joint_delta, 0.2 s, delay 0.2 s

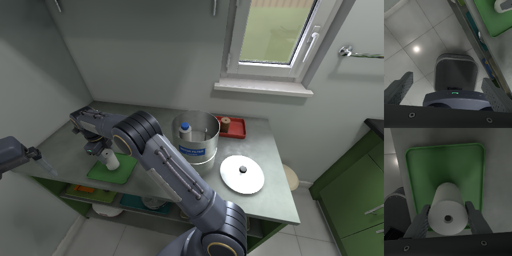R joints -27 58 -22 53 -1 75 -24, 611 -64 91, 0 0 -100, 62 -78 0, 54. L joints -27 18 2 75 -18 97 28, 429 122 311, 0 0 -100, 0 -100 0, 110. Torso joints 411. Base. Head -43 42. Camera 35 -56 652, 55 -50 -67, -68 -74 0

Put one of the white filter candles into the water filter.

R487454500436490610498488 L500500500501500500500500 B500500500
